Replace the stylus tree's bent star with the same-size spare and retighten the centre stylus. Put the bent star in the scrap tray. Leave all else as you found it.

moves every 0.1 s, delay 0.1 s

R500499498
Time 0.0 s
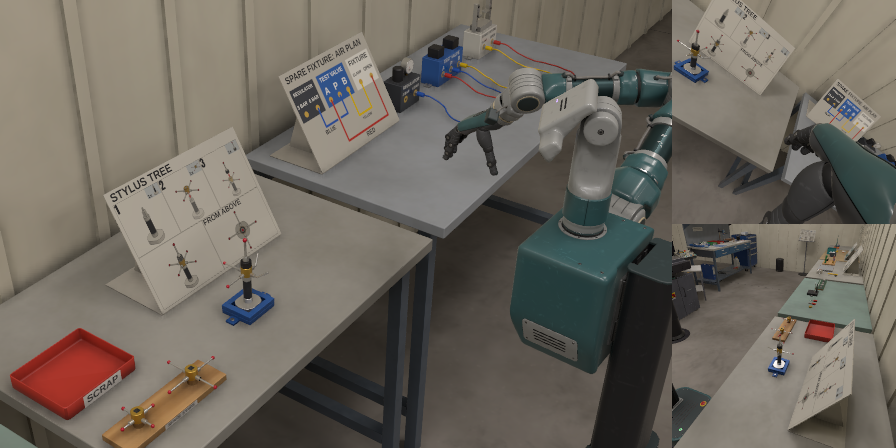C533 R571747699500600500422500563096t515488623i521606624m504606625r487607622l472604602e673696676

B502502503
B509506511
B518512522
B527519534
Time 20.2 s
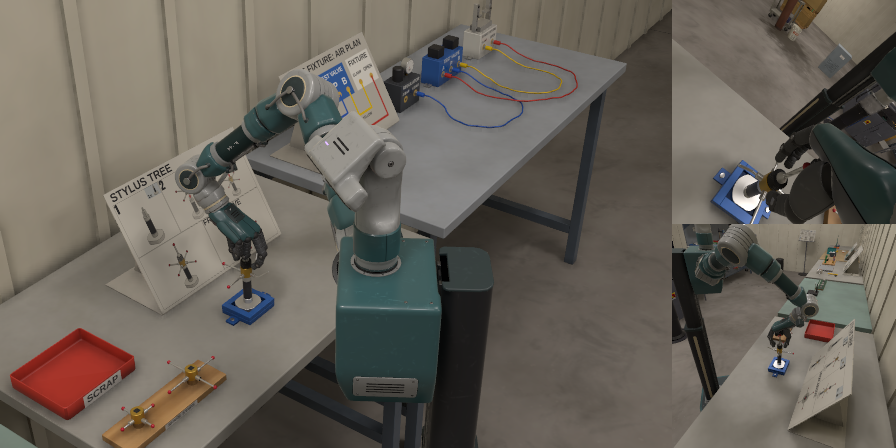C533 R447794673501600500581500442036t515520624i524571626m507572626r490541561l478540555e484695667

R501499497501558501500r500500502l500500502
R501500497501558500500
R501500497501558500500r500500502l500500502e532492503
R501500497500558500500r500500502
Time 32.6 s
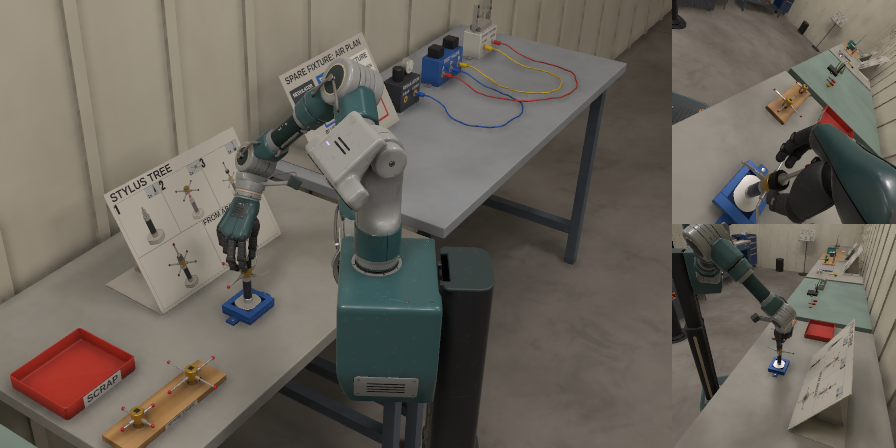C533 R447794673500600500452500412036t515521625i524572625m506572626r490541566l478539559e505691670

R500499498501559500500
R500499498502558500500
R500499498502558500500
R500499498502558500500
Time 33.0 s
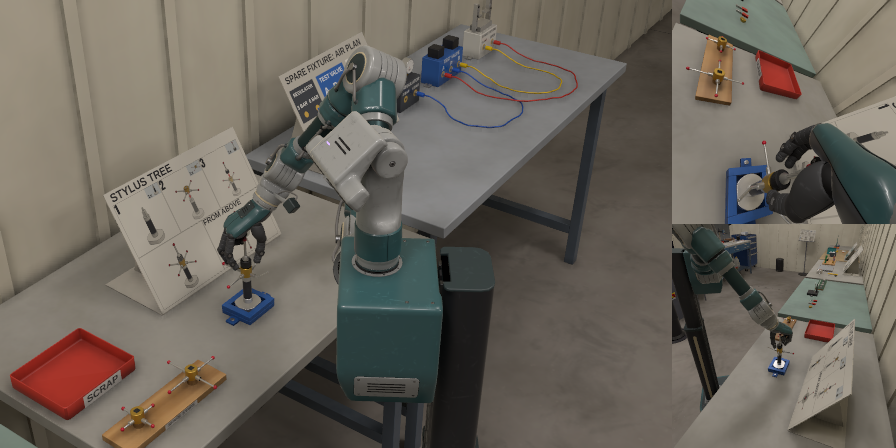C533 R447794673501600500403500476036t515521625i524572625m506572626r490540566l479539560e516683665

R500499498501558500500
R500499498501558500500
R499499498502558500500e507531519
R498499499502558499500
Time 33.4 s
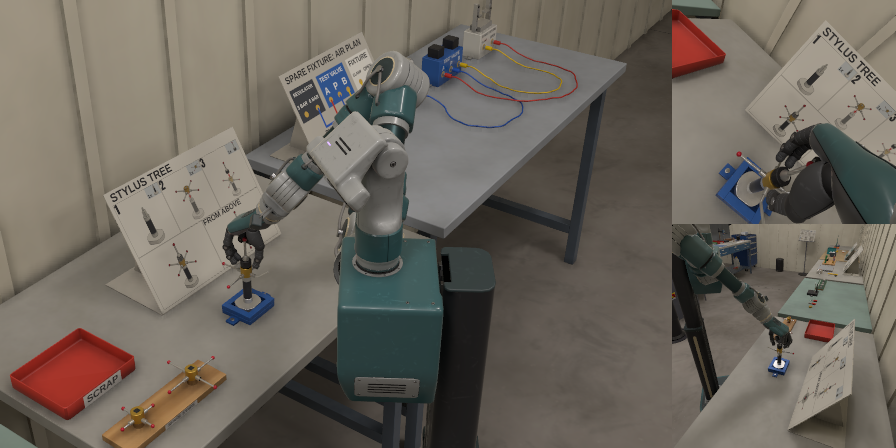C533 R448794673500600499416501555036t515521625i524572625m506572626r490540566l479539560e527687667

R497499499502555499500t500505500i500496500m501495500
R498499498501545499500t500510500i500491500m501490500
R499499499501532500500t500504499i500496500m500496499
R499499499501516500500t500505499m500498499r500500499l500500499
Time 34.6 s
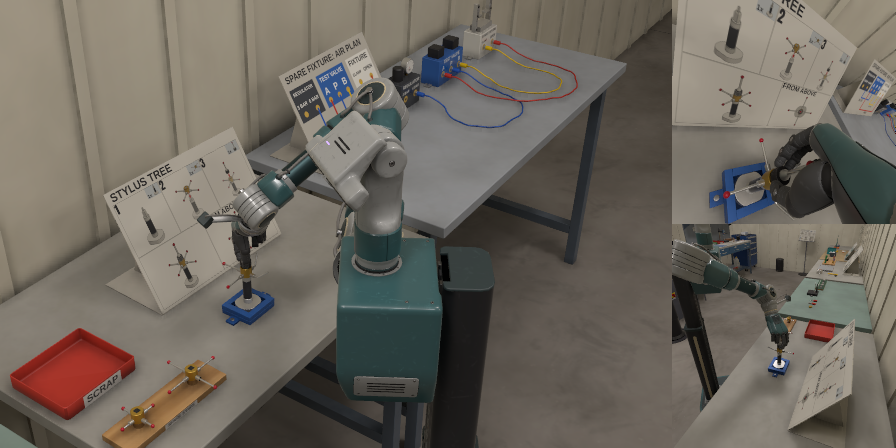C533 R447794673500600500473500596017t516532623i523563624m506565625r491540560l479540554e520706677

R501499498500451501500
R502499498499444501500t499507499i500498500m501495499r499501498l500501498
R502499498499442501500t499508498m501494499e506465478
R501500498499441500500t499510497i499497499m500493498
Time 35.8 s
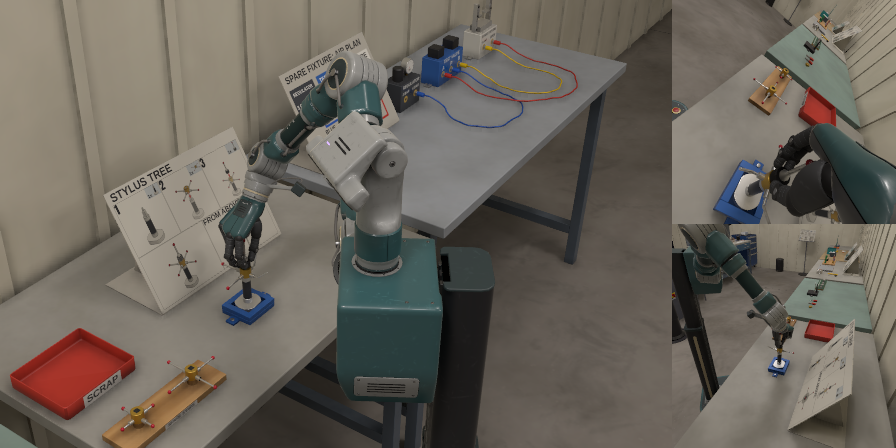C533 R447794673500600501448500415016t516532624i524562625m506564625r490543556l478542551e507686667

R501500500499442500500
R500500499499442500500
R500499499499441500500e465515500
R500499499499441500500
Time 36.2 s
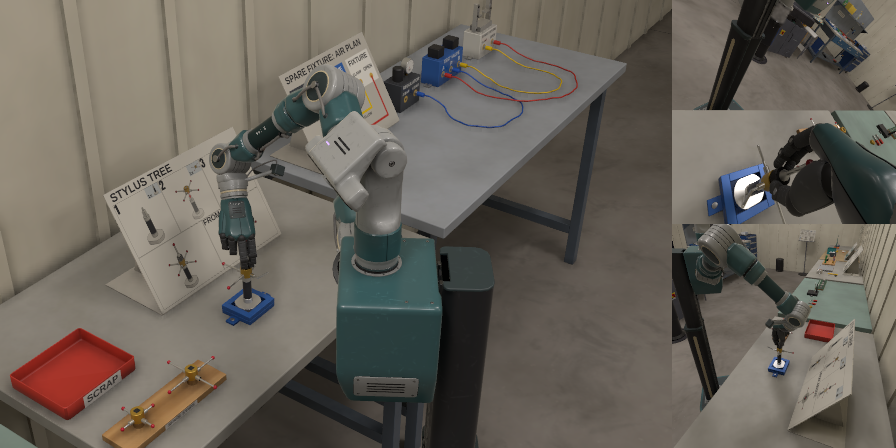C533 R447794673500600500526500403016t516532624i524562625m506564625r490543556l478542551e496695670

R500499498499441500500
R501499498499442500500t499512496m500492497
R501499498499441500500e476491485
R501499498499441500500
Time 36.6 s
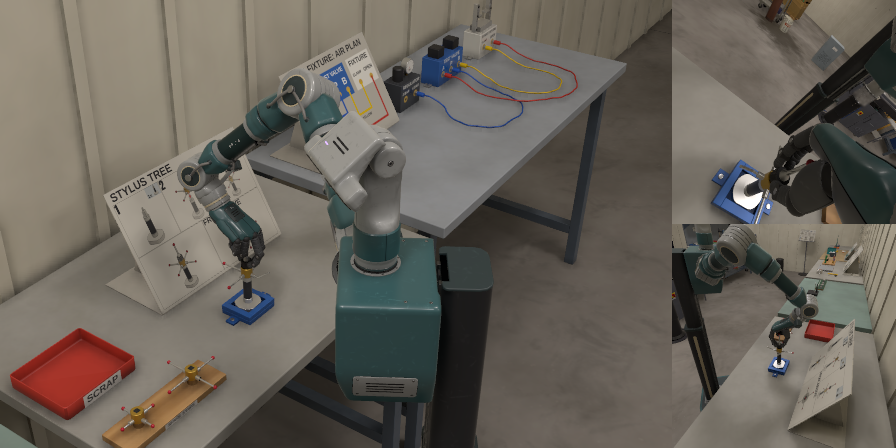C533 R447794673500600500588500453015t516533624i524562625m506564625r490543556l478542551e485695667

R500499498499441500500t499511497i499497499m500493497
R500499498499449500500t499505499i500499500m500497499
R501499498500461500500t500499500i500501500m500500499
R501499498500485500500t500499500m500501500
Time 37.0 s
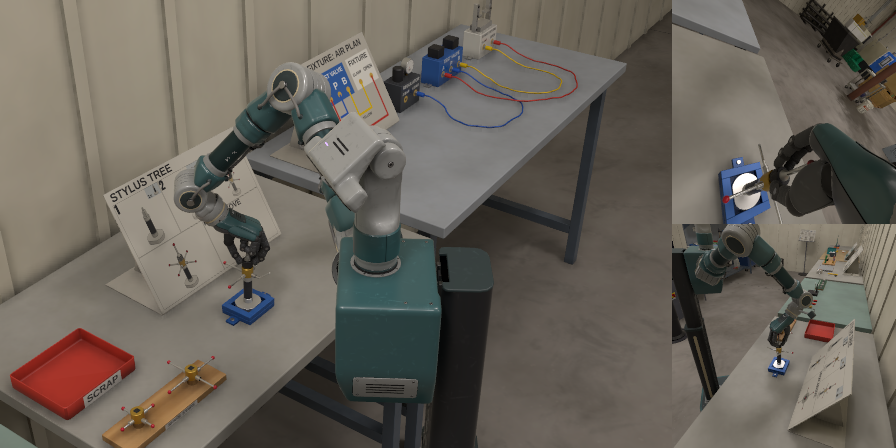C533 R447794673500600499596500527017t516532624i524562625m506565626r490543556l478542551e480689662

R501499499501510500500t500498500i500502500m500502500
R501500499501533500500t500498500i500502500m500502500
R501500499501549500500t500497500i500504500m500504500
R502500498501557500500t499492500i500507500m500505500r500500503l500499504
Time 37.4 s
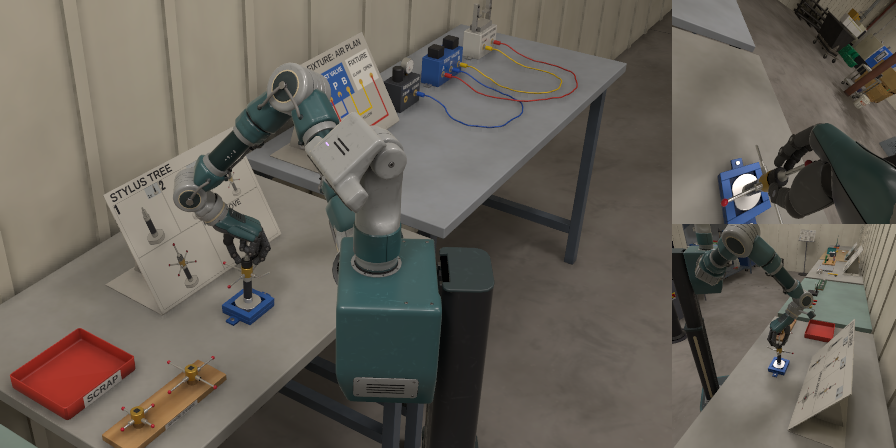C533 R447794673500600500600500508022t516529624i524564625m506567626r490543556l478542551e480690662

R502499499501559500500t499492500r500499504l500499503
R502500498501559501500r500498507l501498505e518512514
R501499498500559501500t500498500i500502500l500500503
R501500497500558501500i500501501r500500503l500500503
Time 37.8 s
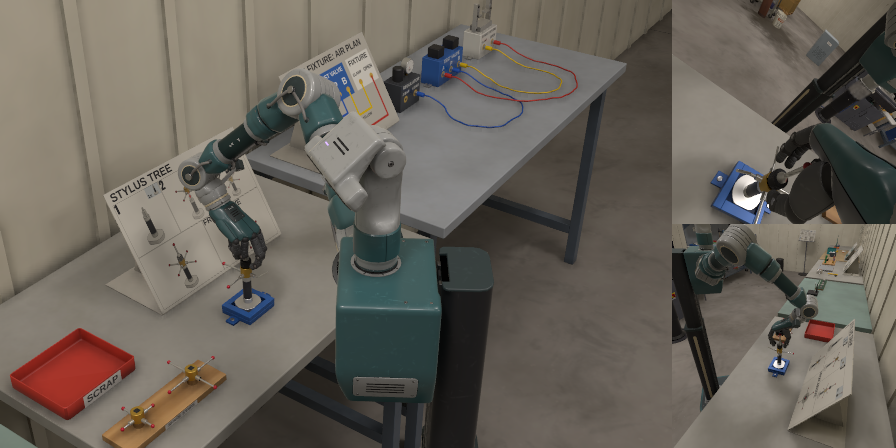C533 R447794673500600501574500432036t515521624i524571625m506572626r490541562l479540555e485695667

R501500498501558500500r500500502l500500502
R501500497501558500500t500501500r500500502e533494505
R501499497501559500500l500500501
R501499497501559500500r500500501l500500501
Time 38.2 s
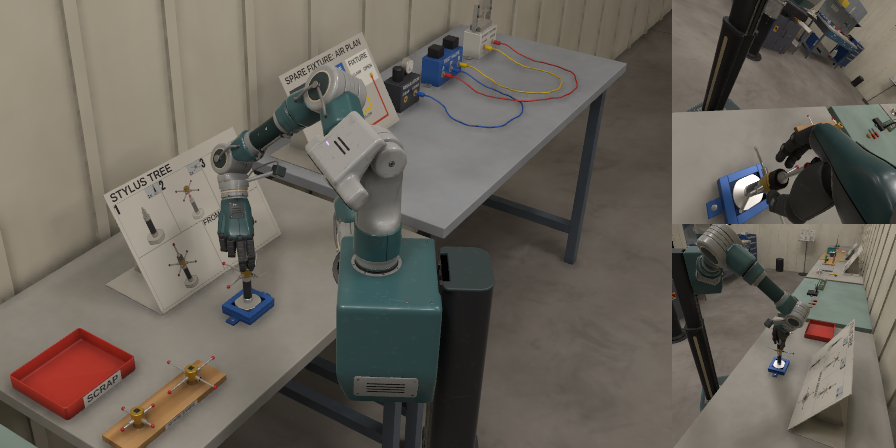C533 R447794673500600500501500400036t515521624i524572626m506572626r490541565l478540558e497695671

R501499497501558500500
R501499497501558500500
R500499498501558501500
R500499498501558501500l501499501
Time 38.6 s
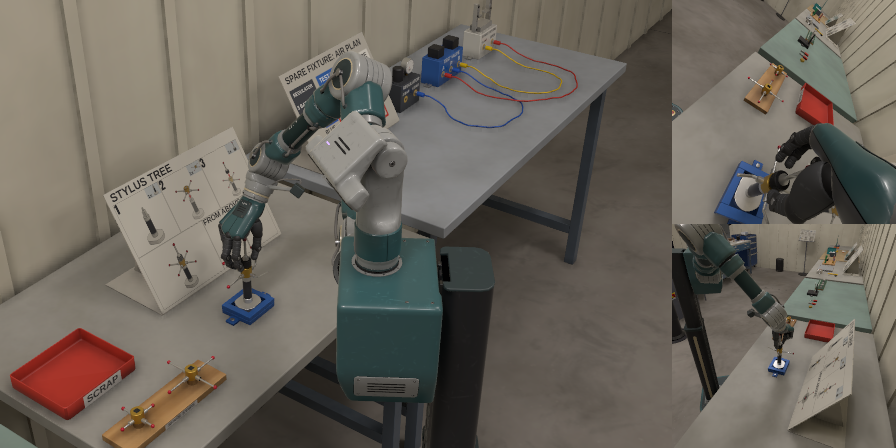C533 R447794673501600500427500431035t515522624i524572626m506572626r490541565l478540559e509687668

R500500498501558500500
R500499498501558500500
R500499498501558500500
R499499498502558500500
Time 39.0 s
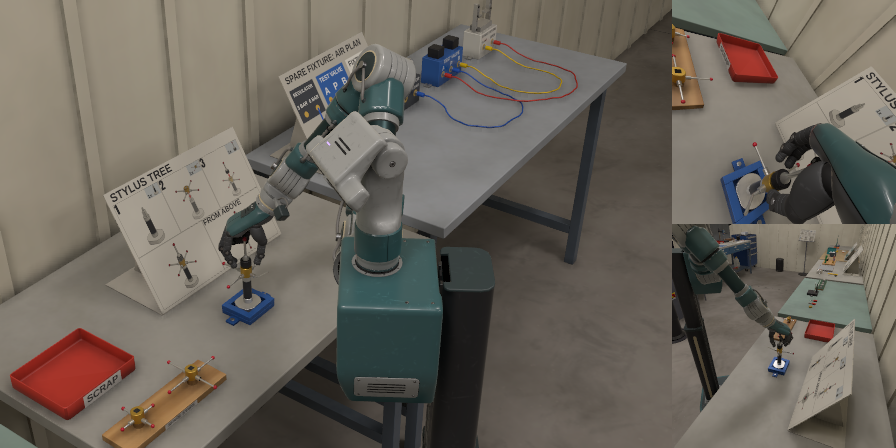C533 R447794673500600499400500506035t515522624i524572626m506572626r490541566l479539559e520682664

R499500499502558499500e514529517
R498499499501558499500
R497499499501558500500i500498500m500498500
R498499499502550500500t500506501i500492500m500493500e479538522
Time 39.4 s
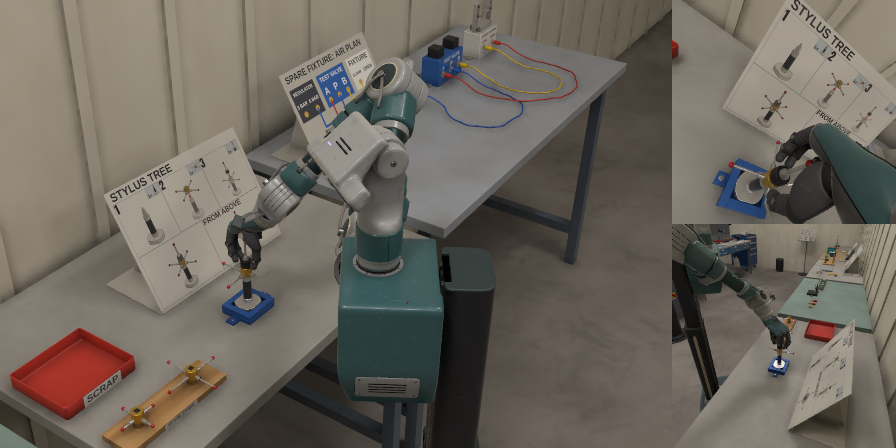C533 R448794673500600499436501577035t515522624i524572626m506572626r490541566l479539559e527692669

R499499499502539499500t500511501i500488500m500488500
R499498499501524499500t500511500i500493500m500494500
Rt500506499i500495499m500500499
Rt500504498i499497499m500497498
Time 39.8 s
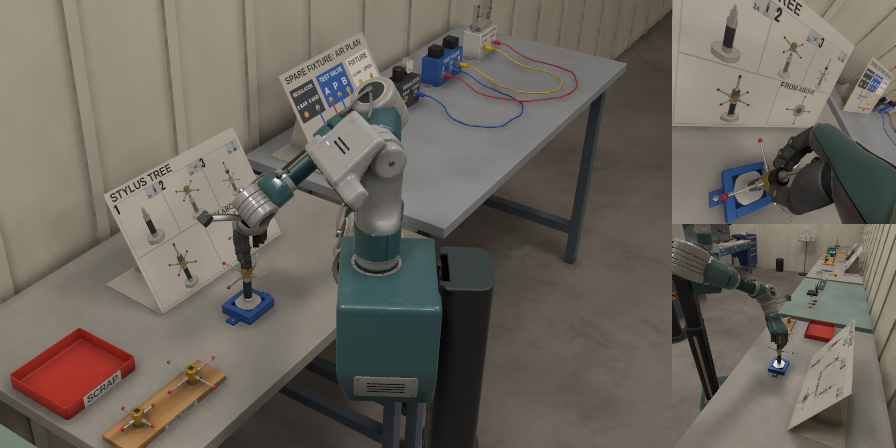C533 R447794673500600499480501598018t515530625i524562626m506565626r490541566l479539559e520705676

Rt501508497i499494498m500492497r500500498l500500498
Rt501510497i499494498m500491497r500500497
Rm500493498l501500497
R500499499501497500500r500500497
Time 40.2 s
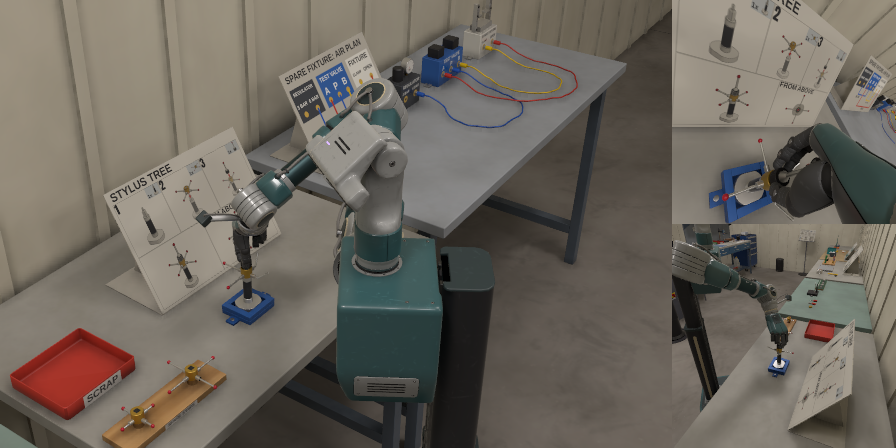C533 R447794673500600500480501598016t515530624i524560625m506563625r490540563l479539557e519706677

R500499499500486500500r500500497l501501497
R501499498500473500500
R501499498500457501500r500500497l500500498
R501499497499447501500t500511497l500500498
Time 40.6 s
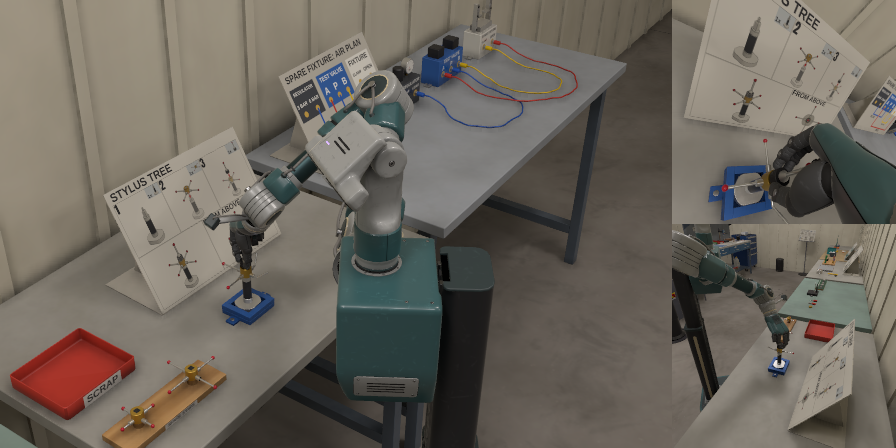C533 R447794673501600500456500590016t516531624i524560625m506563625r490540560l479540554e522701675

R502499497499442500500t500513496i499495498m500493497r500501497l500500498
R502499498499441501500t500514496i499494498m500492497l500501498
R502500499499441501500
R502499499499441501500r499501499l500501499e467479490
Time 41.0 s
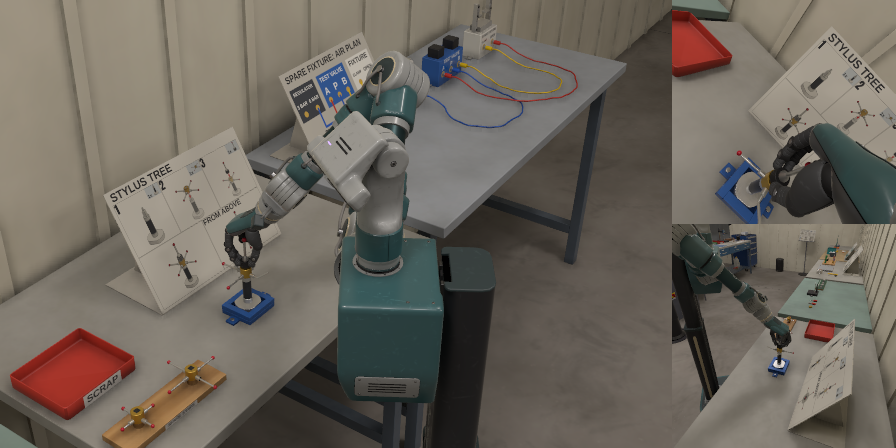C533 R447794673500600500405500531016t516531624i524560625m507563625r491541557l479540552e527687667

R501499499499441501500m499492497r499501499l500501499
R501500499499440500500
R502500500499441500500
R502499500499441500500
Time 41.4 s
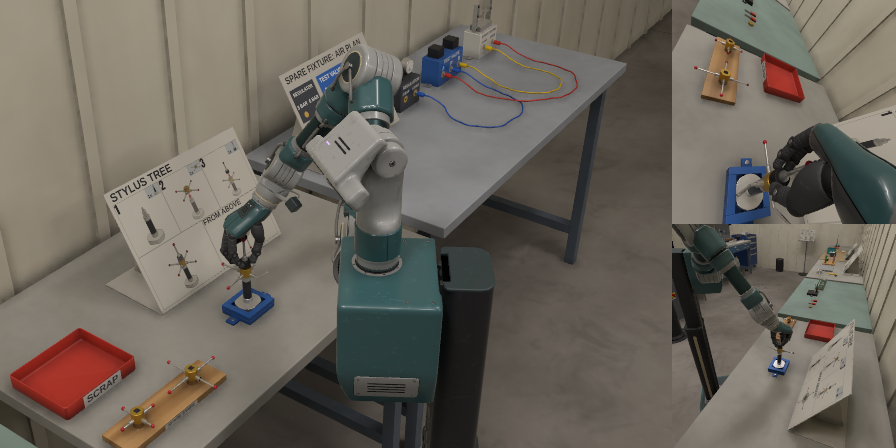C533 R447794673500600501413500451015t516531624i524560625m506563625r490542556l478541551e514681664

R502499500498441500500
R501499499499441500500
R501499499499442500500
R501499499499442500500
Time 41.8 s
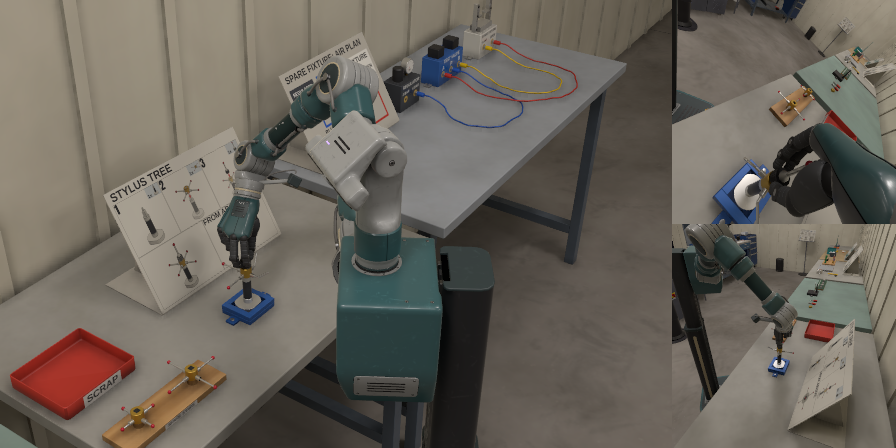C533 R447794673500600501476500403015t516531624i524559625m506563625r490542556l478541551e503689669

R501499500499441500500e466518502
R500498500499441500500
R500498499499441500500
R500498499499442500500
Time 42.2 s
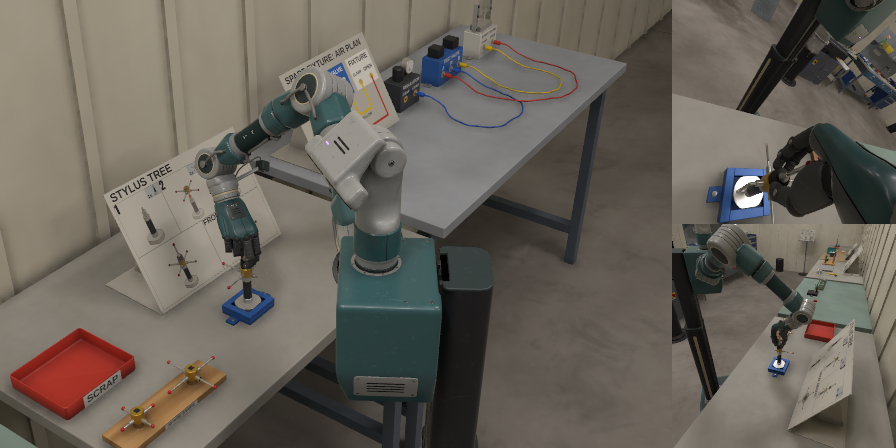C533 R447794673500600500563500422015t516531624i524559625m506563625r490542556l478541551e488695668

R501498498499442500500e474493486
R501498498499442500500
R501498498500441500500
R501498499500445500500t500509498i499497499m500494498
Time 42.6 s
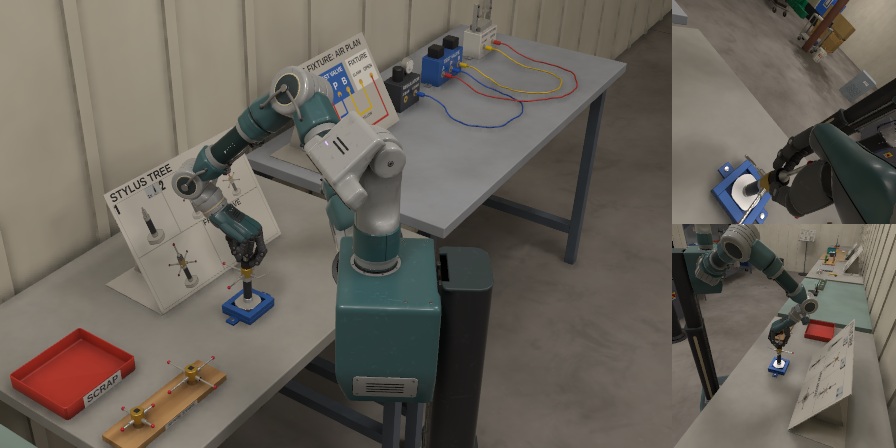C533 R447794673500600500598500482015t516531624i524560625m506563626r490542556l478541551e481693664

R501498499499455500500t500502500i500499500m500499500
R501498499499471500500t500499500i500501500m500501500
R501499499500497500500t500499500i500501500m500501500
R501499499501522500500t500498500i500502500m500502500
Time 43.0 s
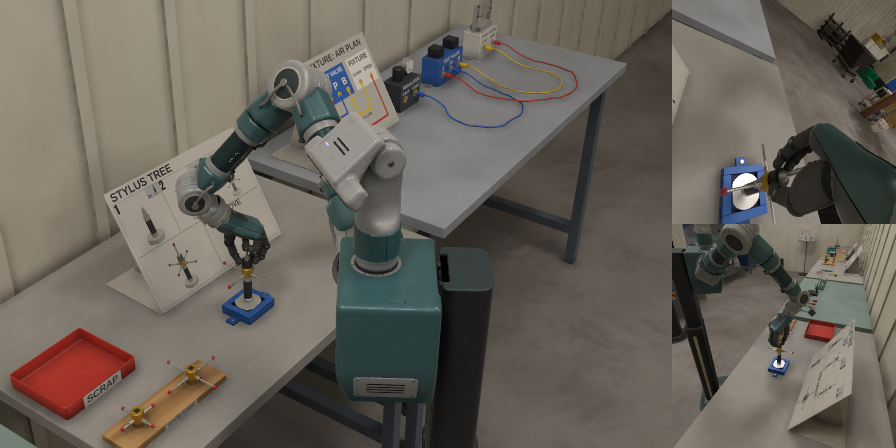C533 R447794673500600500594500533019t516529625i524561625m506565626r490542556l478541551e481688661

R501500499501542500500t500498500i500503500m500503500
R501500499501553500500t500494500i500509500m500506500r500499502l500499501e501515510
R502500498501558500500t499492499i500510500m500506499r500497503l501497503
R502499498501559500500i500507500r500499506l500498505
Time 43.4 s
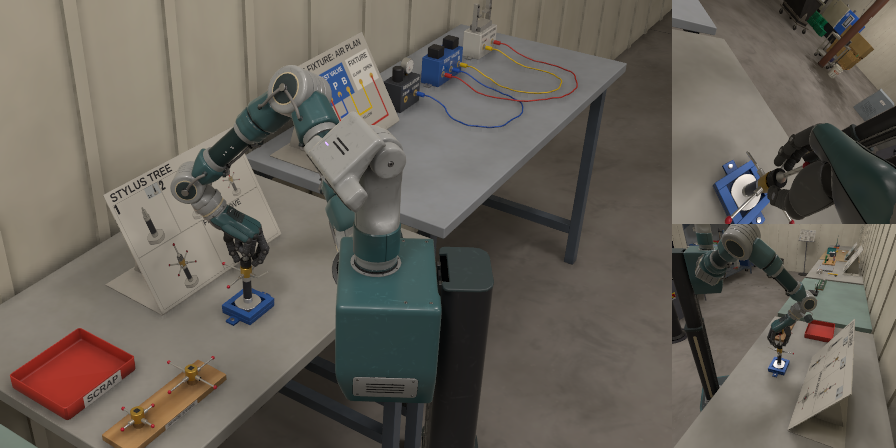C533 R447794673500600500598500478028t516525625i524567625m506569626r490541557l478541552e480692663

R502500498501559500500t499498500r500500504
R501500498501559501500r500499503l500500502
R501500497501559501500r500500502l501500502e531504512
R501499497500559501500t500501500r500500502
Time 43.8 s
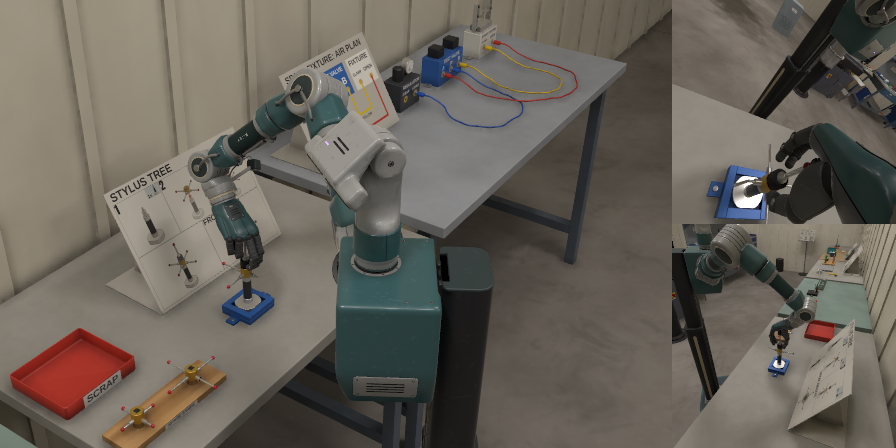C533 R447794673500600501550500413036t515521624i524572625m506572625r490540563l478539556e488695669

R501499497500558500500r500500502l501500502
R501500497500558500500r500500502l500500502e531486498
R501500497501558500500r500500502
R501499498501558500500
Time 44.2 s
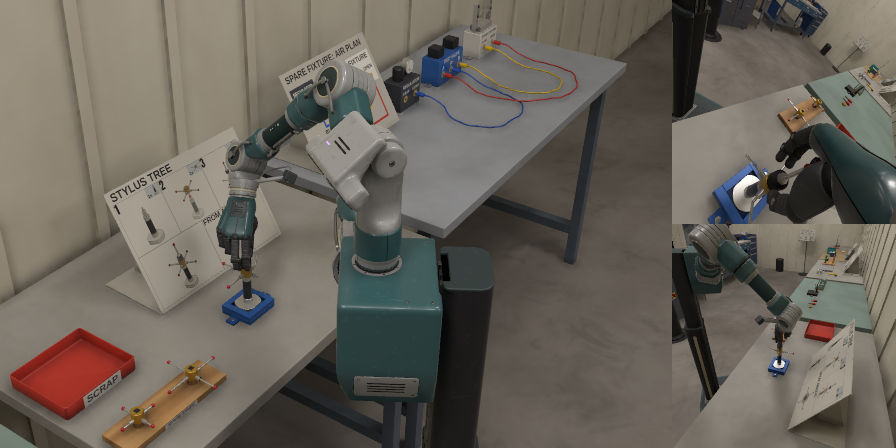C533 R447794673500600500470500404035t515522624i524572625m506572625r490540565l479539559e502692670

R500499498501558500500
R500499498501559500500
R500499498501559500500
R500499498502558500500
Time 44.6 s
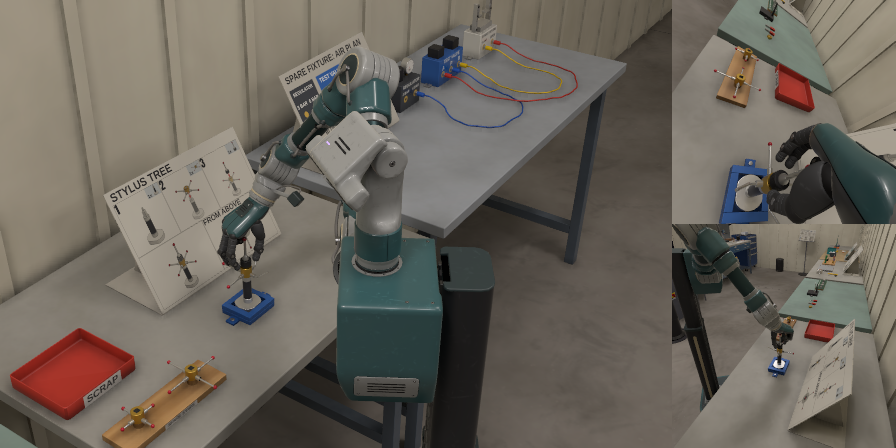C533 R447794673500600499410500457035t515522624i524572625m506572625r490540566l478539559e513683665

R500499498502558500500
R500499498501558500500
R500499498501558500500e523527514
R499500498501558499500
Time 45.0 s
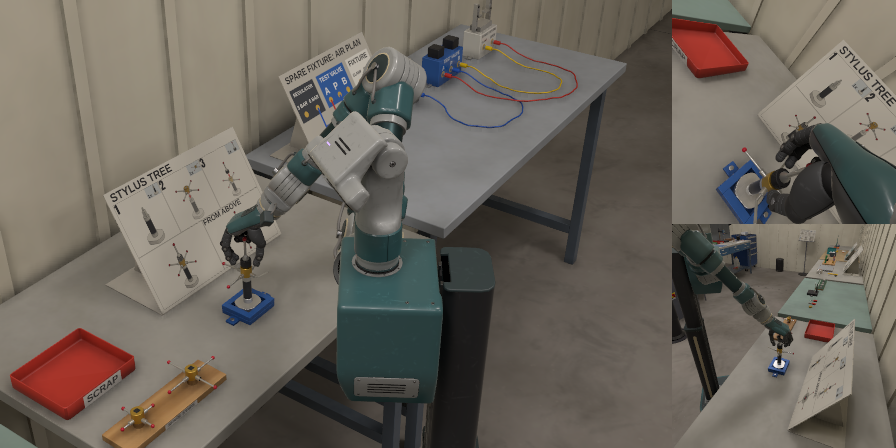C533 R447794673500600499407500536035t515522624i524572625m506572625r490540566l478539559e525684665

R498499499502558499500
R497499499502554499500t500504500i500497500m500496500
R498499499502544499500t500509500i500491500m500491500e478536520
R499499499501532500500t500511500i500489500m500489500
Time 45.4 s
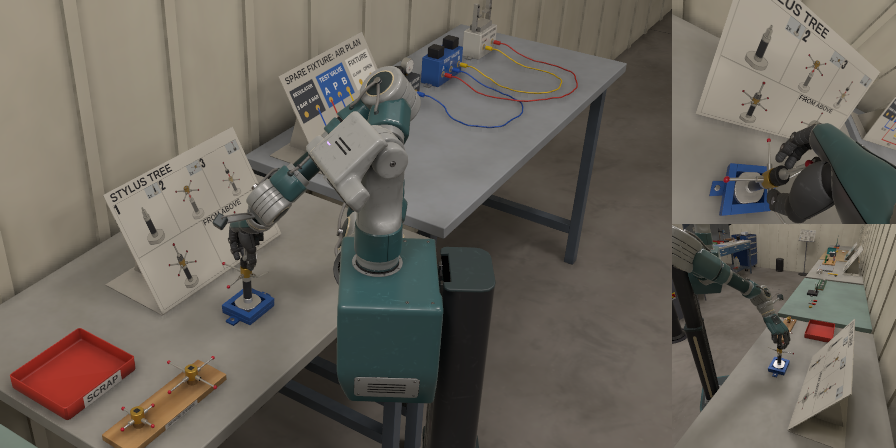C533 R447794673500600499459501591031t515524624i524570625m506570625r490540566l478539559e524698673

R499499499501517500500t500504499i499498499m500499499
Rt501505498i499500499m500499498r500501498l501501498
Rt501510496i499499498m500497497r500500497
Rr500500497l501501497
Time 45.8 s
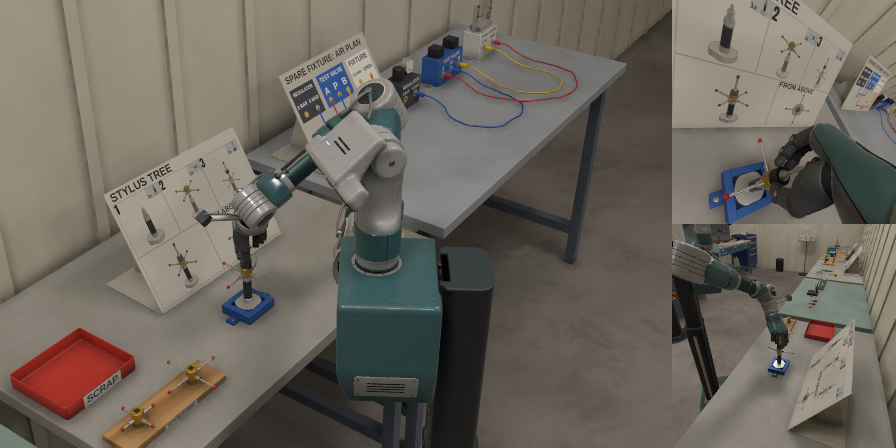C533 R447794673500600500480500598019t515531623i523564624m506566625r490540565l479539558e520706677

Rt501509497i500496499m500494498r500500497
R500498499500491500500t500505499i500498500m500495499r500500497l500500498
R500498498500480500500t500503500r500500497l500500498
R501498498500465500500r500500497l500500498
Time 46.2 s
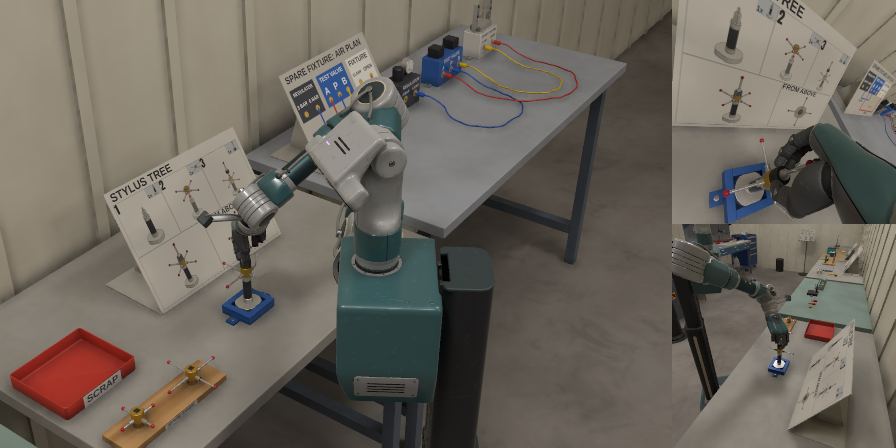C533 R447794673500600500472500596017t516533623i524563624m506566625r490540561l479540555e520705676

R501499498500452501500t499505499l500501498
R502499498499443501500t499508498i500498500m500495499r500501497l500501498
R502499498499441501500t499509498i500497500l500501498
R502500498499441501500t500510497m500493498l500501498
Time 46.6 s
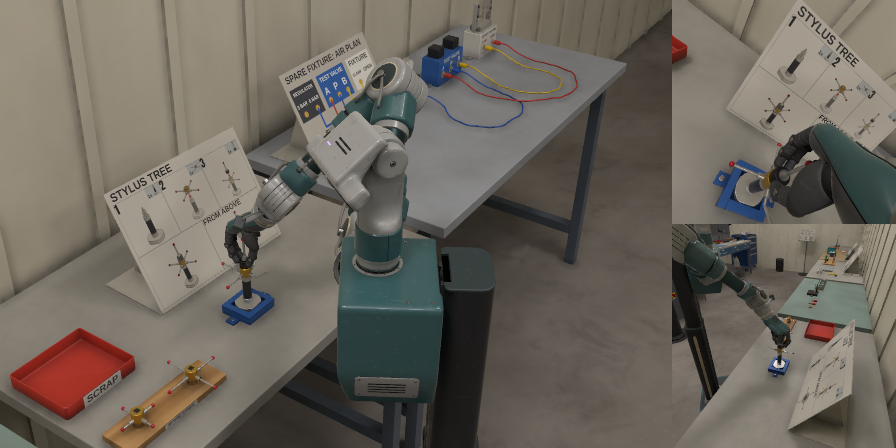C533 R447794673500600500419500559017t516532623i524563624m506565625r490541558l478541552e527691669

R501500499499441501500i499496499r500501499
R501500499499440500500t500511497i499495499m500491497e462484493
R501500499499440500500r500501499
R502500499499441500500t499511497i499496499m500492497r499501499
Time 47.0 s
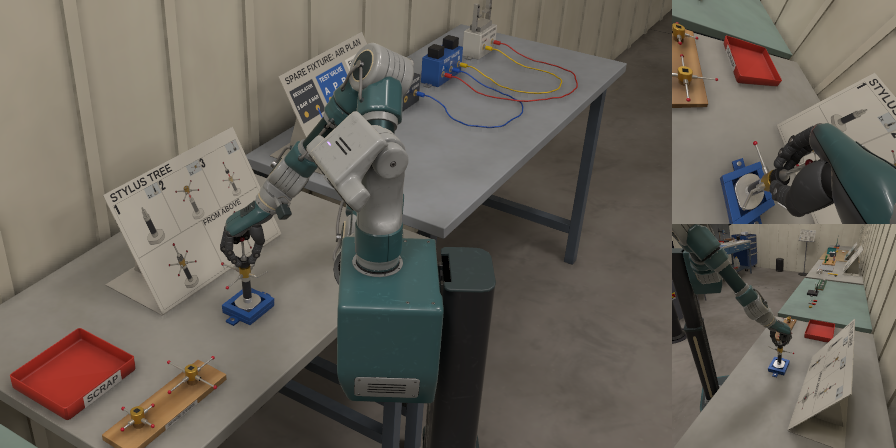C533 R447793673500600500402500480015t516533624i523561625m506564625r490542557l478542551e519681663

R502500500499441500500
R502500500499441500500
R502500500499441500500e470524514
R501500499499441500500
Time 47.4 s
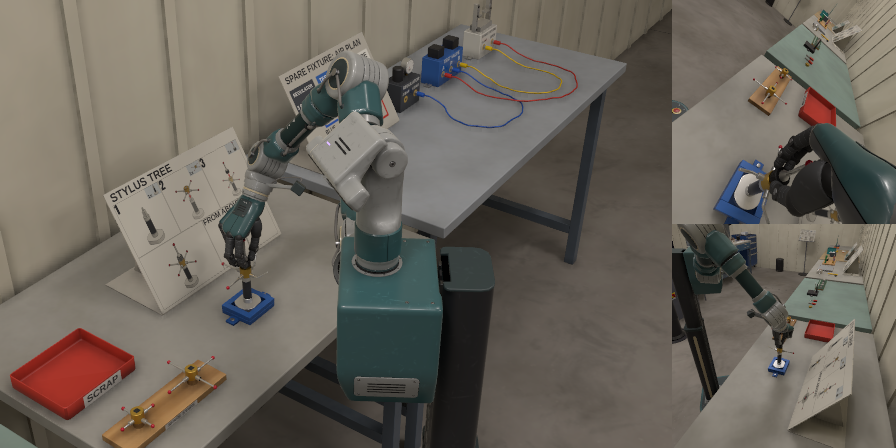C533 R447793673500600501448501415016t516532624i523561625m506564625r490542556l478542551e507686667

R500499499499441500500
R500499500499442500500e467521504
R501499500499442500500
R501499499499441500500
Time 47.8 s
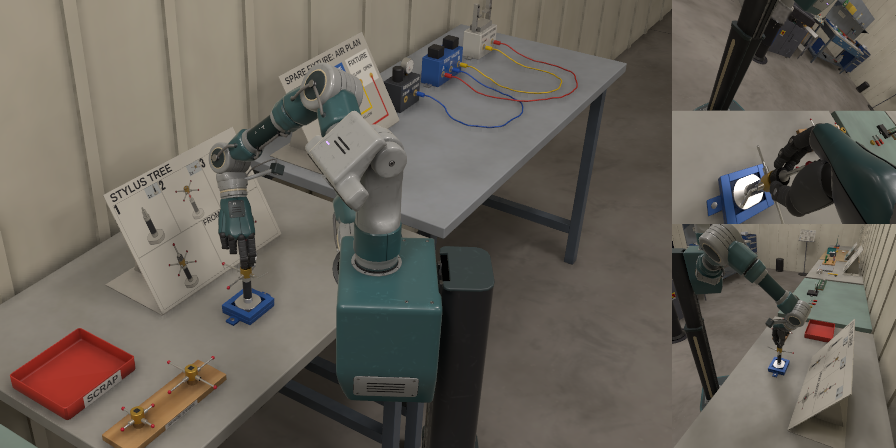C533 R447794673500600501526501404016t515532624i523561625m506564625r490542556l478542551e495693670

R500499498499441500500e468501490
R500499499499442500500
R500499499499442500500
R501499499499441500500
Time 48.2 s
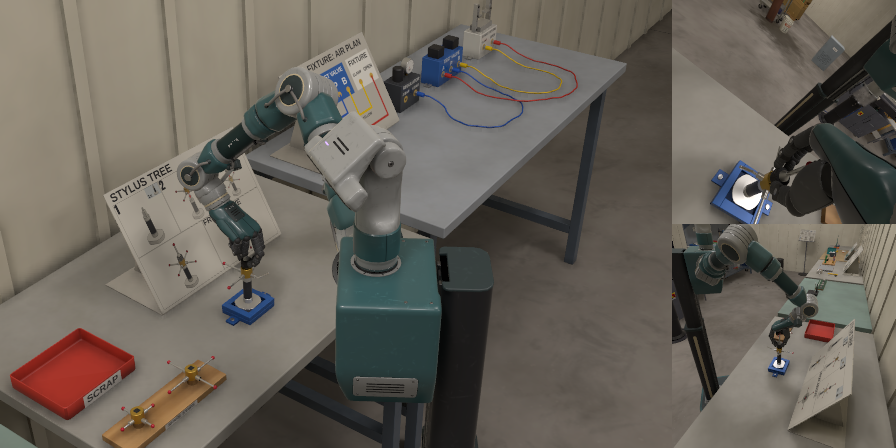C533 R447794673500600500588500453016t515532624i523561625m506564625r490542556l478542551e484694666

R501498498499441500500e489485486
R501498498500449500500
R500499498500461500500e501491495
R501499499500477500500e507500503
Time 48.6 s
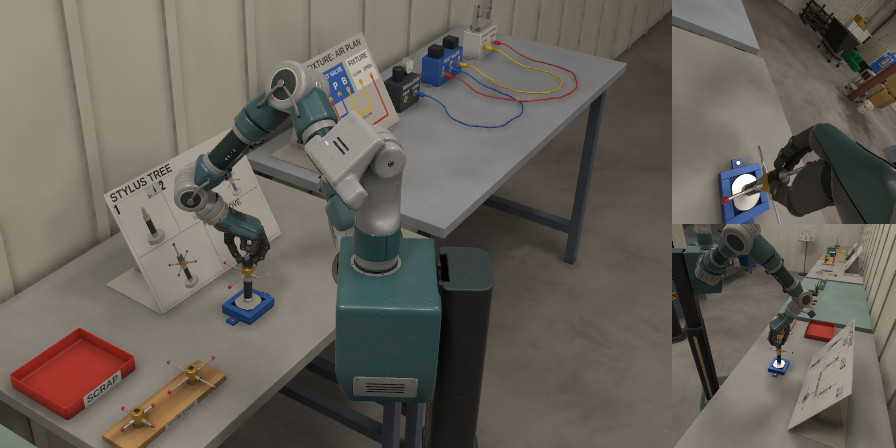C533 R447793673500600500596500527016t515532624i523561625m506564625r490542556l478542551e480688660

R501497499500490500500e509505507
R501496499i500498499r500501500
R500496498t499508498i500499500m500495498
R501497498
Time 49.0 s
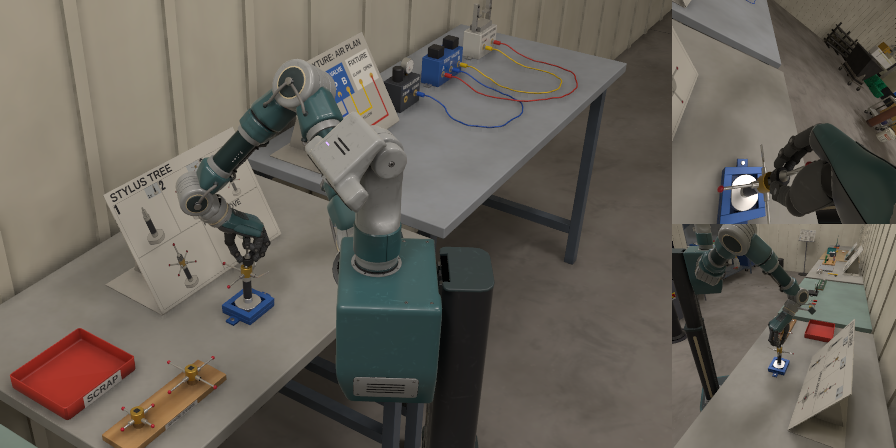C533 R447792673500600500591500540016t515532624i523562625m506565625r490543556l478542551e482688662

Ri500499500m500494498
hold
R501499499
hold
hold
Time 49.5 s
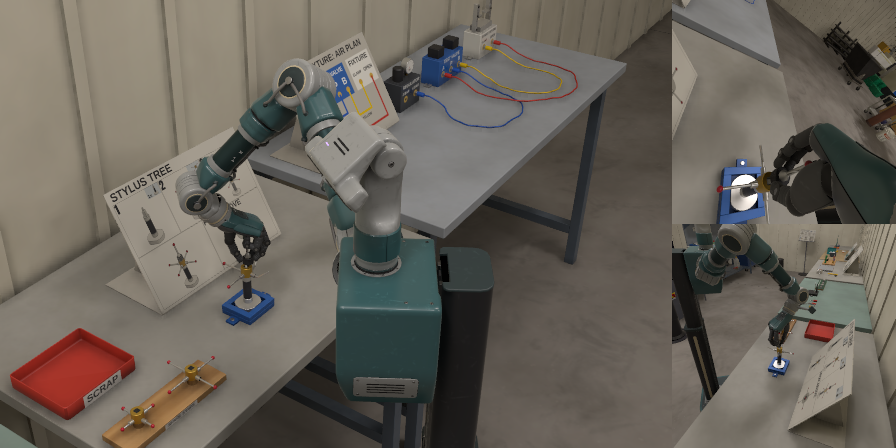C533 R447792673500600500592500540016t515532624i524562625m506565625r490543556l478542551e483688662

hold
R502499499
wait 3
R502492499
R504485502500502500500
R514480512500507500500
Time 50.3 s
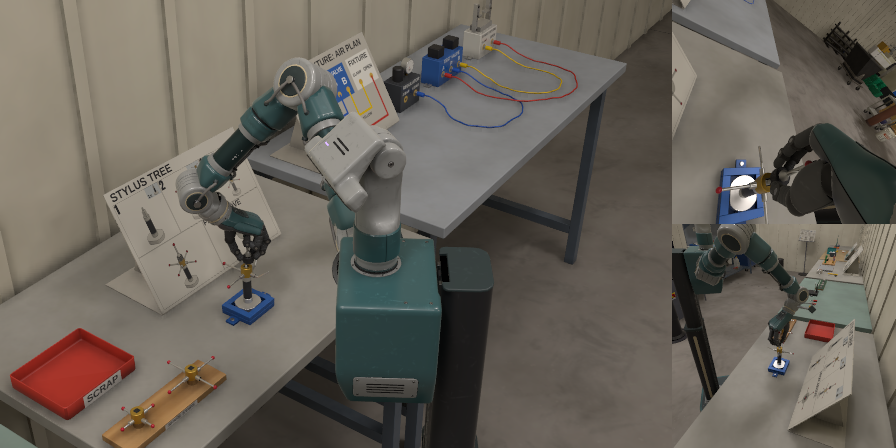C533 R447790673500600500592500540016t515532624i524562625m506565625r490543556l478542551e483687662

R525482524500513500500
R536489536500519500500
R542497543500523500500
R544507545500526500500
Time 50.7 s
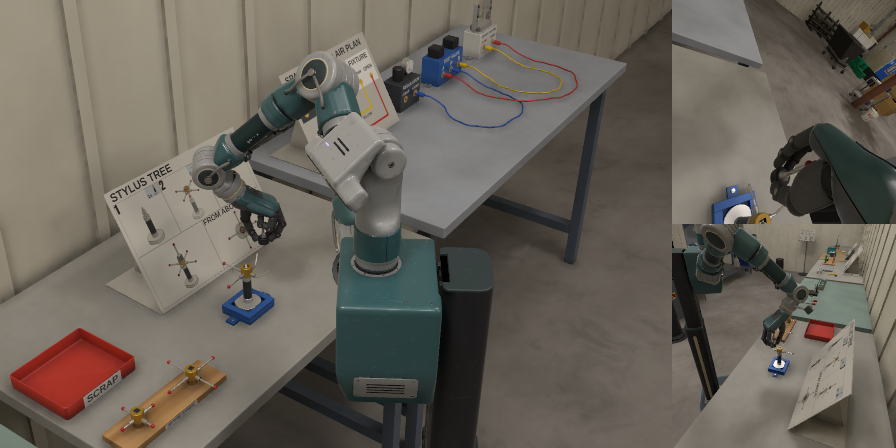C533 R458785684500600500598500521016t515532624i524562625m506565625r490543556l478542551e494685664

R541516542501528500500t500509497i499498499m500493497
R533532533501529499500i499497499m500492497
R524546523501528499500t500511497
R514557512501525499500m500491497
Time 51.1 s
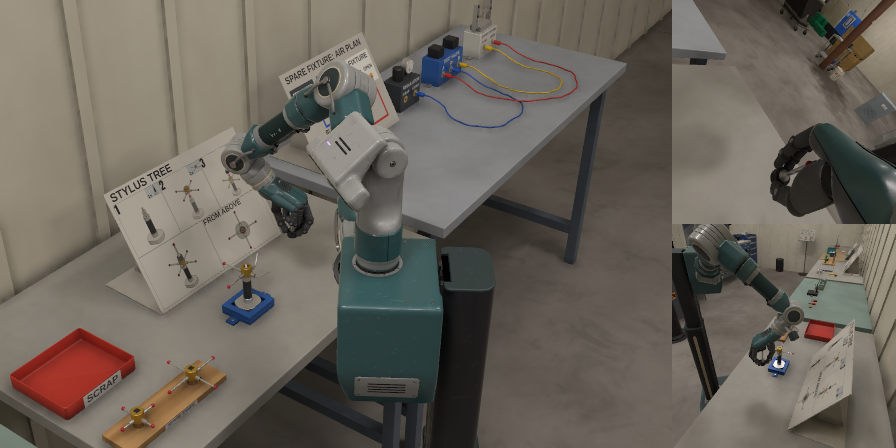C533 R472794701500600499598500482016t515532624i523562625m506565625r490543556l478542551e502693670

R507559504501521500500i500497499
R502552499501515500500
R501541498501510501500e500540510
R501528498501505501500
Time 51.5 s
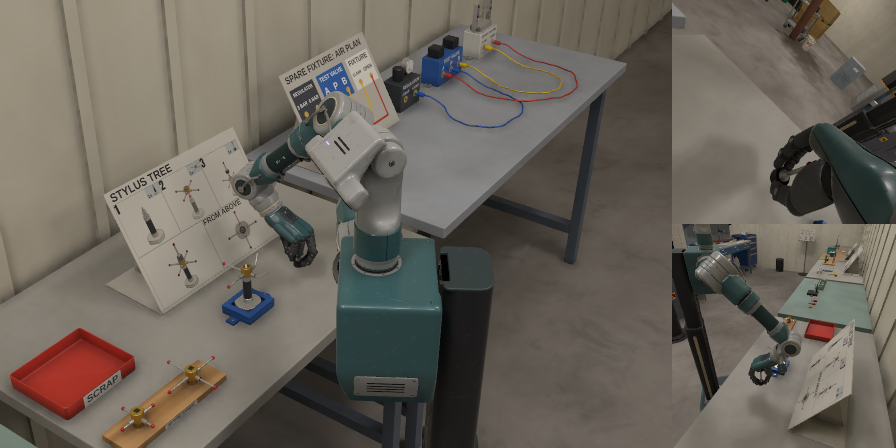C533 R474816703501600499590499457016t515532624i524561625m507565625r490543556l478542551e501713678

R502518498
R501509499t501510497i499498500m499492497
Rt500507498i500499500m499493497
hold
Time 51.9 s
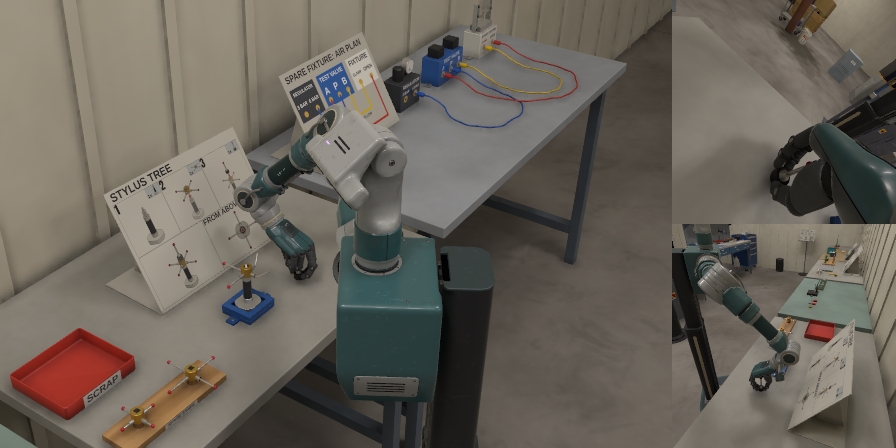C533 R474823703500600500589500454016t515532624i523562625m506565625r490543556l478542551e501721680

hold
R502498498m500494498
hold
hold
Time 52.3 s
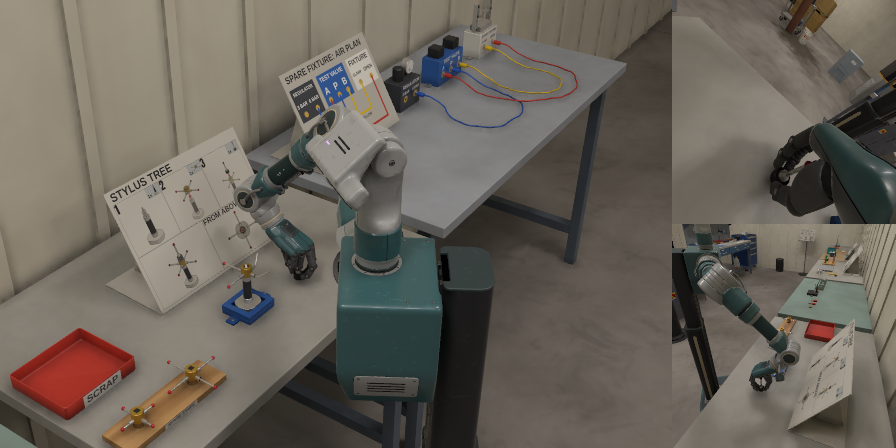C533 R474823703500600500589500454016t515532624i524561625m506565625r490543556l478542551e501721680

hold
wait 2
R501500498
R501501498
R502502499
